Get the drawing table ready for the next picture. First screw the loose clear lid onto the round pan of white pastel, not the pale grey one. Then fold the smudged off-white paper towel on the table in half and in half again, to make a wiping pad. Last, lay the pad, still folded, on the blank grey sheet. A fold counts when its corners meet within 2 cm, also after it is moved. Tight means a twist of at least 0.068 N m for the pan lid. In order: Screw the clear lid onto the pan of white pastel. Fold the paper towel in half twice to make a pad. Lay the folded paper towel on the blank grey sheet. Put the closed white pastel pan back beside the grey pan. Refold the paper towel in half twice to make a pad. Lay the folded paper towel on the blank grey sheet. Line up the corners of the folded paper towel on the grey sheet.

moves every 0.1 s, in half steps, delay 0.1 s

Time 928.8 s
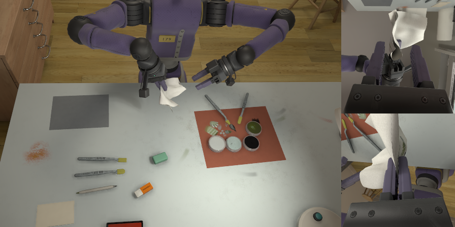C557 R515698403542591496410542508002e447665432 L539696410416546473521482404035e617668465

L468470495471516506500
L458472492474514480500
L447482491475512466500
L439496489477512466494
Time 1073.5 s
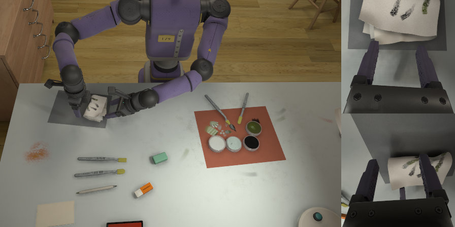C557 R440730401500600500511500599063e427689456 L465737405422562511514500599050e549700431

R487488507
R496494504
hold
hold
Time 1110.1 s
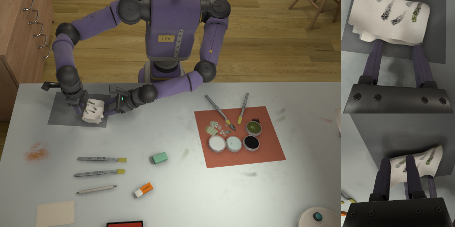C557 R441732399506600500507500600014e428693454 L462738407416555497497500600040e552702431

R511510493
R508512497
R508512501
R508510503500500498500
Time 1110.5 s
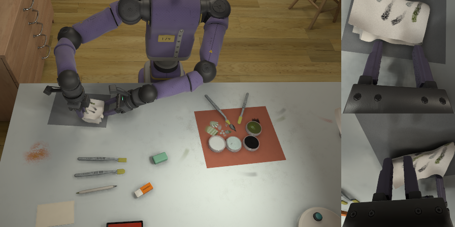C557 R443734397506600499509500600014e430695452 L462738407416555497497500600040e552702431

R510510503
R510508501
R510506501
R510506503
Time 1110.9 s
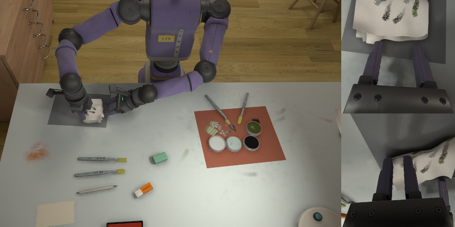C557 R445737397507600500509500600014e430696452 L462738407416555497497500600040e552702431

R510504503
R510504503
R510504503
R510504503
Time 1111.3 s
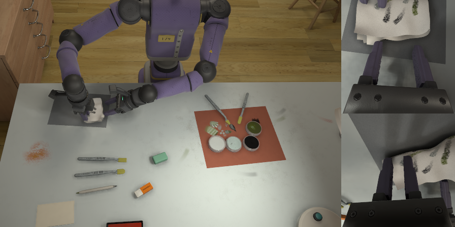C557 R446738397507600500509500600014e430696452 L462738407416555497497500600040e552702431

R508502501
hold
hold
hold
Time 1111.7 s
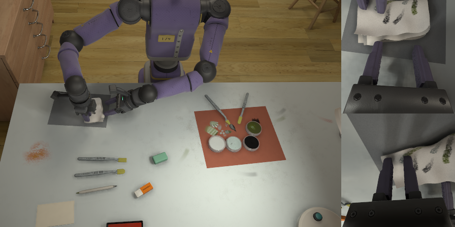C557 R447739397507600500509500600014e431697451 L462738407416555497497500600040e552702431

R502500504
hold
R502502502
R502502502
R504502502
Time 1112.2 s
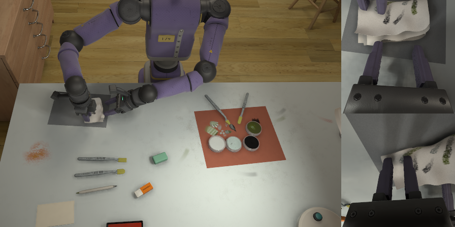C557 R447739397507600500509500600014e431697452 L462738407416555497497500600040e552702431

hold
R502500502
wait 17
R502498504
R502494504
R500486504
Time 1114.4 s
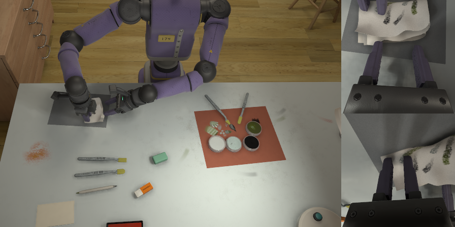C557 R448739397507600500509500600014e431697452 L462738407416555497497500600040e552702431

R498480504500500502506
R493478507
R489476513500498502520
R480476520500496504500
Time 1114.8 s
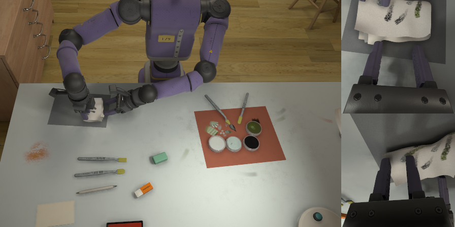C557 R446735398506600500508500600034e430695453 L462738407416555497497500600040e552702431

R472476528499494506525
R467478533499494506500
R469480531501494506513
R478486524501494506500
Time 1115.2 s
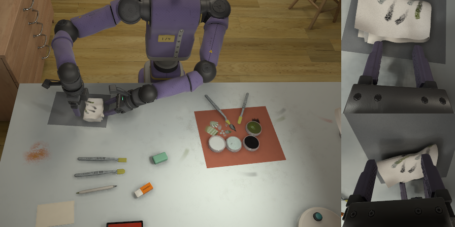C557 R439730404502600500503500600067e426689459 L462738407416555497497500600040e552702431

R487490517
hold
hold
hold
L504498504
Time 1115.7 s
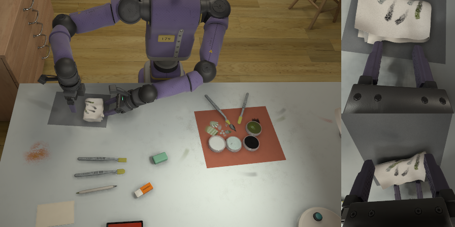C557 R437729406500600500502500600067e425687461 L462738407416555497497500600040e552702431

L508496505
R502498504 L514494503
L522492504
L528492502
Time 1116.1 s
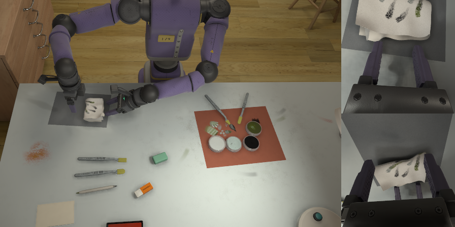C557 R437729406500600500502500600067e425687461 L464738407416555497497500600040e555702430

L530494501
L524496502
L516498503
hold
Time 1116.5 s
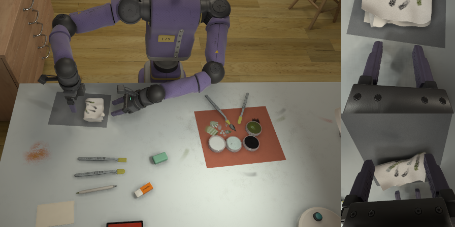C557 R437729406500600500502500600067e425687461 L469737407416555497497500600040e560701430

L504498504
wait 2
L502494502494498499497
L500490500488496497493
L498484500480492496500
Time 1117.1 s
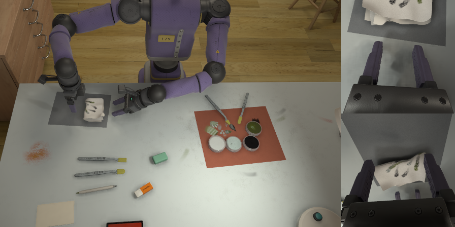C557 R437729406500600500502500600067e425687461 L469737406417555495496503600040e561699429

L496480500474492494489
L496482500469494491500
L496484498465496489500
L497488494463500487500
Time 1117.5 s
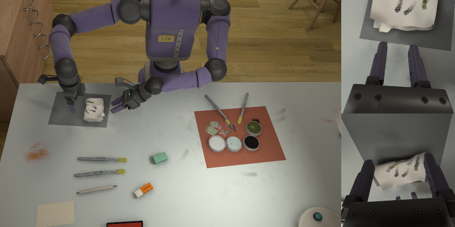C557 R437729406500600500502500600067e425687461 L468733405421557479492524597028e560696428

L497492492461504485496
L497494494461506483500
L499494494461506483500e480484498
L499494494463508483500
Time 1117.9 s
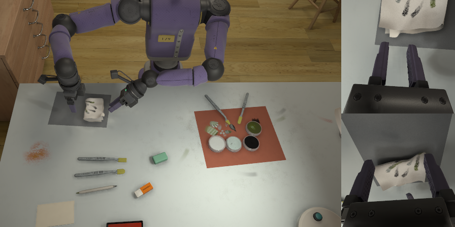C557 R437729406500600500502500600067e425687461 L467732403427558464499552585024e556694428

L497494492464508481500
L495496492464506479500
L493498491466508479500
L493496489466508479500
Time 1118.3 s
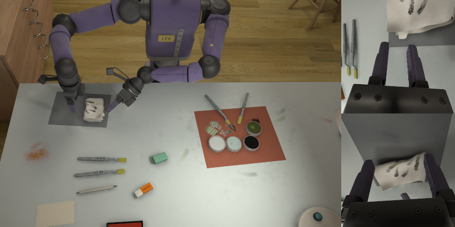C557 R437729406500600500502500600067e425687461 L465731401433557452513573567024e551691428

L493496491468508477500
L493498491470508477500
L493498491472508479500
L497498494477506486500
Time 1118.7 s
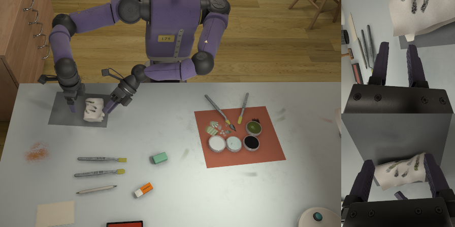C557 R437729406500600500502500600067e425687461 L463731398439555442531583546024e545688429

L500498498487504491500
L502498502494502496500
hold
hold
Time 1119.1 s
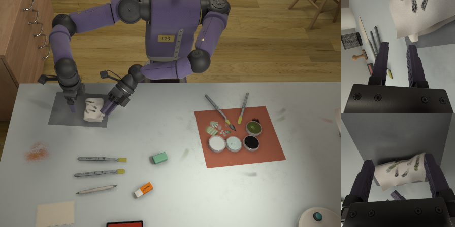C557 R437729406500600500502500600067e425687461 L463731397441553439537585538024e544687429

L502498502
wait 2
L502498502500500500495
L502500500
L500500498500500500491
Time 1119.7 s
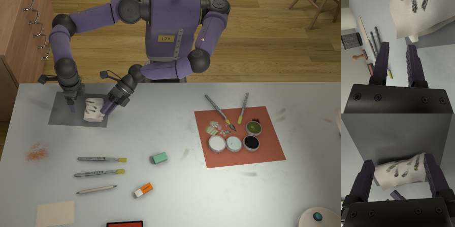C557 R437729406500600500502500600067e425687461 L462731397441553439537585538019e544687429

L500500498
L500502498
L496504496
L495506494
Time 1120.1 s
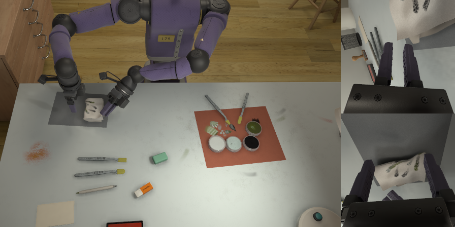C557 R437729406500600500502500600067e425687461 L462732395441553439537585538014e543688430

L493506493
L493506493
L493506493
L493506493
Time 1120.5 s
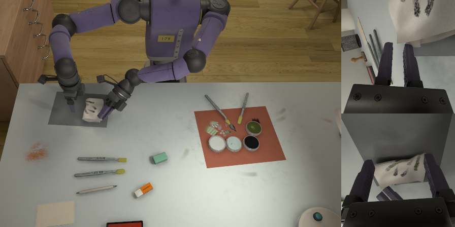C557 R437729406500600500502500600067e425687461 L459734393441553439537585538014e540689431

L494506497
L494504501
L498502502e490514505
L500500504e496514506
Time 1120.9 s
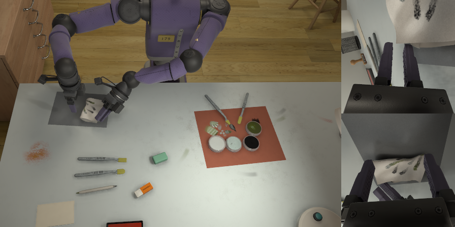C557 R437729406500600500502500600067e425687461 L457735392441553439537585538014e538691432

hold
hold
hold
L502498504500500500495
hold
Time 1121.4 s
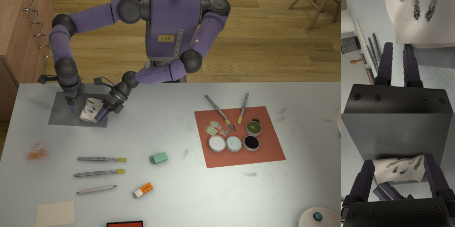C557 R437729406500600500502500600067e425687461 L457735392441553439537585538014e538692433

hold
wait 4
L504498502500500500503
L504498502500500500503
L504498504498500500503
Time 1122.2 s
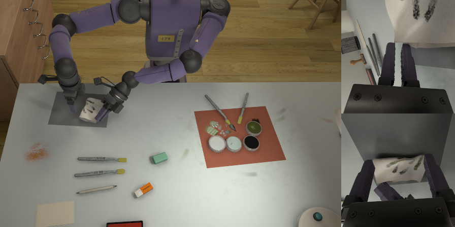C557 R437729406500600500502500600067e425687461 L457735392441553439537585538011e538692433

L504498504498500500496
hold
hold
hold
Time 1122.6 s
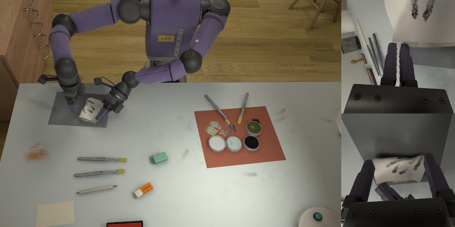C557 R437729406500600500502500600067e425687461 L457735392441553439537585538004e538692433

L502498502500500500495
hold
hold
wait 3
R504500502500498496494 L505496506500500502510
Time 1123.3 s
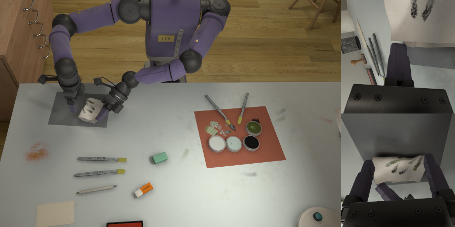C557 R437729406500600500502500600067e425687461 L457735392441553439537585538000e538692433

R508500503501494492478 L505494506500500502511
R516500501501490486500 L507492507500502500500
R522500502502486478468 L509488509500506498500
R524502500500484474500 L509488507502512498500
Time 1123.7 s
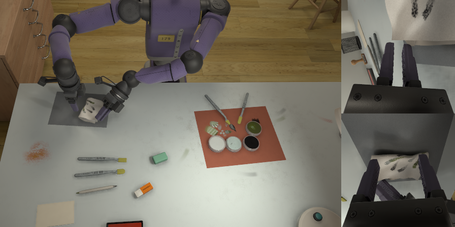C557 R439729406509600502496499600038e425688460 L458734393440553440538585537011e540691431

R524504500500484472481 L505488506502518500505
R522508500502484472500 L506488504500520500500
R522512500504484474487 L506488504500522500500
R520516502504484476500 L506488503500522500500
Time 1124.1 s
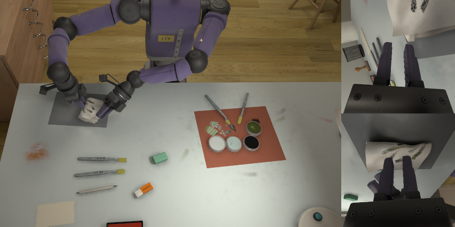C557 R444731405530595506483499599005e426691458 L459732394433554449543584532016e543687429

R516518501502486478500 L506490503498520502500
R510516503501492486500 L504492504498514502500e504498498
R508514505501496494500 L504494504500508500500e502500500
R506512504500498498500 L504496504500504500500
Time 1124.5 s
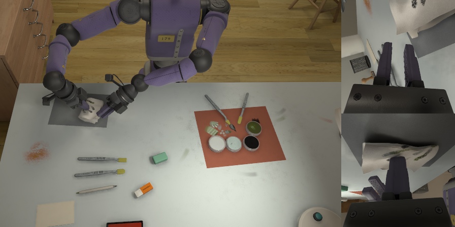C557 R446735405542590511475500597000e428694456 L459730394426553458546585526016e546686429

R502510502
R502510502500500500500
R502508504
R502504504
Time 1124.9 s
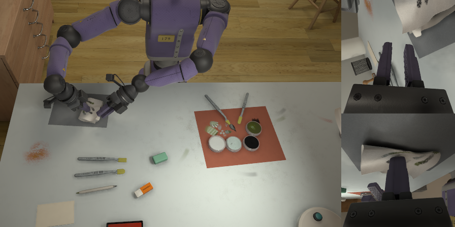C557 R447738405542590511474500597000e428695456 L459730394426553459546585525016e546686428

R504502502
R504502502
hold
hold
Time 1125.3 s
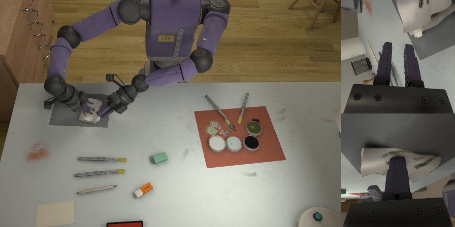C557 R447739404542590511474500597000e428695456 L459730394426553459546585525016e546686429

hold
hold
L502500504
hold
L504500504
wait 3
L500502502500498502500
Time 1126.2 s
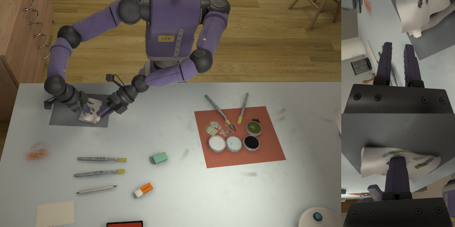C557 R447739404542590511474500597000e428695456 L459730394426553459546585525016e546686429

L498504500498498504500
L496508498495496508500
L494510496495496510500
L492510495
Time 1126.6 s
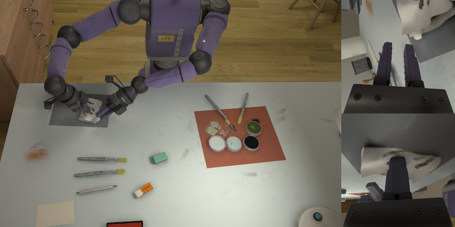C557 R447739404542590511474500597000e428695456 L458732393425549456542587525016e545692430

L490508495498498502500
L488508495
L488508495e477514514
L490506497e475512512
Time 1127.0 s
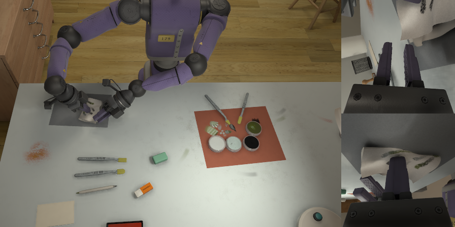C557 R447739404542590511474500597000e428695456 L455734391424547455541588524016e541695432

L490504497
L494502499
Le491512507
L501496506
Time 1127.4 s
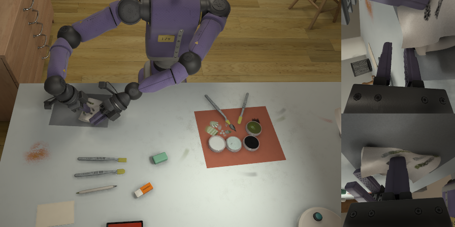C557 R447739404542590511474500597000e428695456 L452735389424547455541588524016e537696434

L499494508e496512506
L497494510e495518510
L497494510e493522511
L499494508e493520511
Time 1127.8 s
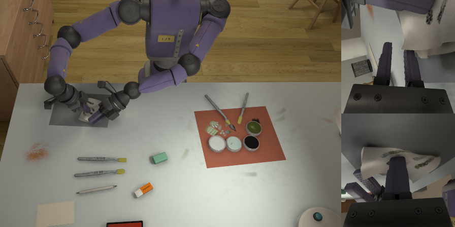C557 R447739404542590511474500597000e428695456 L451735390425547455541588524016e537700435

L501494506e495516510
Le496508506
L503498506500500502500
hold
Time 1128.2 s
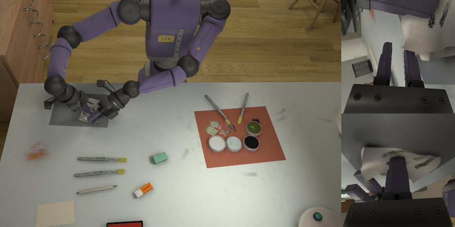C557 R447739404542590511474500597000e428696456 L451734390424547455541588524016e537703436

hold
L504498504500500500504
L506500504
R502498504 L508502505
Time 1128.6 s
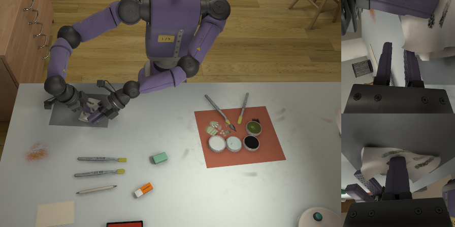C557 R447739404542590511474500597000e428696456 L451734390424547455540588524020e537703436

R502496504 L510502503
R504494504 L510502503
R504494504
R502492502
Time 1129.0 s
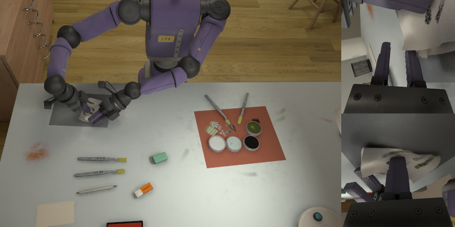C557 R447738405542590511474500597000e428695456 L452735390424547455540588524020e538703436

R502492502 L503498506
R502494504
hold
R502496504
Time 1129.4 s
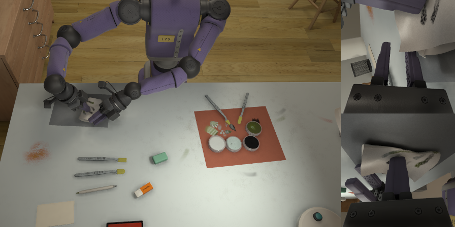C557 R447737405542590511474500597000e428695456 L452735390424547455540588524020e538703436

hold
hold
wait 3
L505496506
hold
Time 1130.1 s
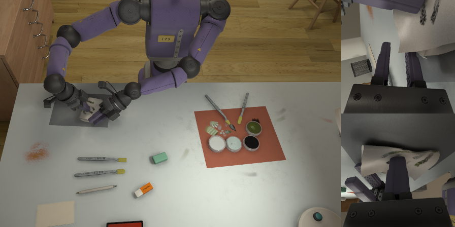C557 R447737405542590511474500597000e428695456 L452735390424547455540588524020e538703436

L503498506
hold
hold
L501498508
hold
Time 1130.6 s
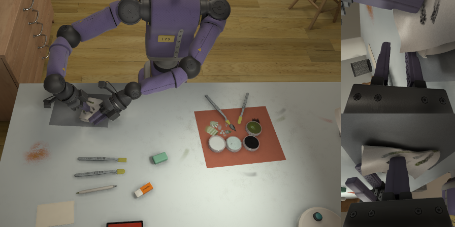C557 R447737405542590511474500597000e428695456 L452735390424547455540588524020e538704436

L501498508
L501498508500500500495
L501500508
L503502508500500500490
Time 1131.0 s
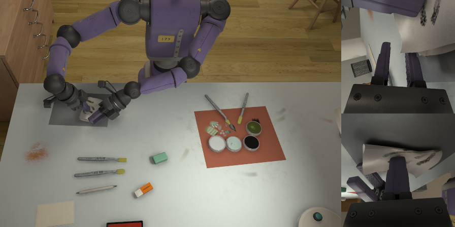C557 R447737405542590511474500597000e428695456 L452736391424547455540588524015e538704436

L505502506
L507502507
hold
hold
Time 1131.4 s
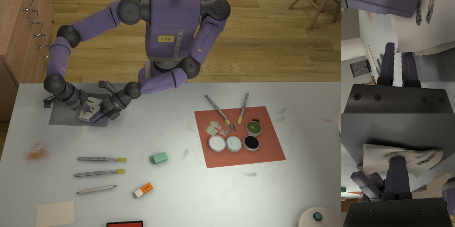C557 R447737405542590511474500597000e428695456 L452736391424547455540588524010e539705437

hold
L504498504500500500497
hold
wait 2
L503496506498500500495
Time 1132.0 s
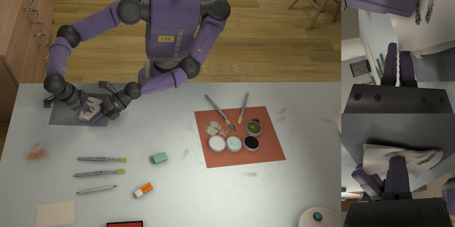C557 R447737405542590511474500597000e428695456 L452737391424547455540588524004e538705436

hold
hold
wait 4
L502496504
L502494504
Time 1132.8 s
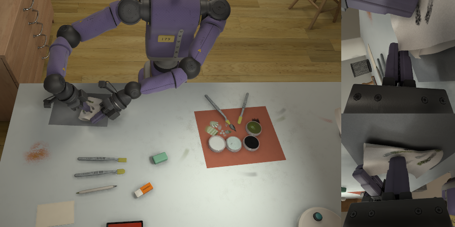C557 R447737405542590511474500597000e428695456 L452736391424547454540588524001e538705437

L500492504
hold
hold
L503496506
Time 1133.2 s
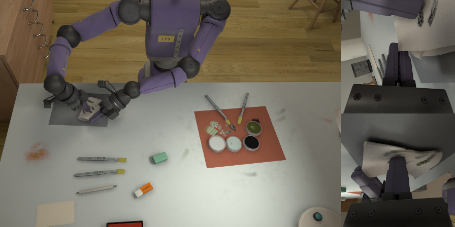C557 R447737405542590511474500597000e428695456 L451736391424547454540588524001e538704437

hold
hold
L504496504508496503500
L503496506513492507500
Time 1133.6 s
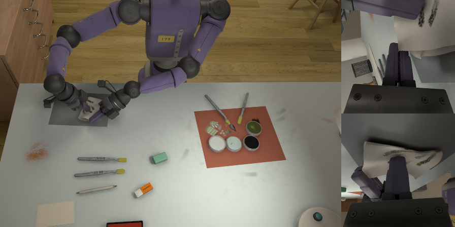C557 R447737405542590511474500597000e428695456 L451735391425547455539588527001e538704436

L503494508519488510500
L503494508527484512500
L503494510529482515500
L503494510529482515500
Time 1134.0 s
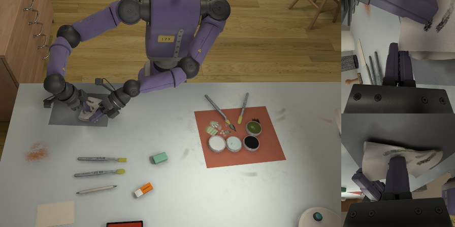C557 R447737405542590511474500597000e428695456 L451734392425549455527584547001e538706437

L503496508529482515500
L503496508527482514500
L503496508527482514500
L501496508529482517500e492498503
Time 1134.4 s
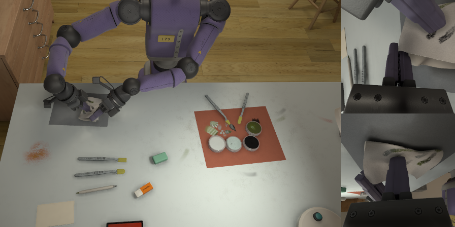C557 R447737405542590511474500597000e428695456 L451734392426551456510574567001e537708439

L501498508527480516500e494494501
L501498508527480514500e494496501
L503500508527482516500e496498500
L503500506527482516500
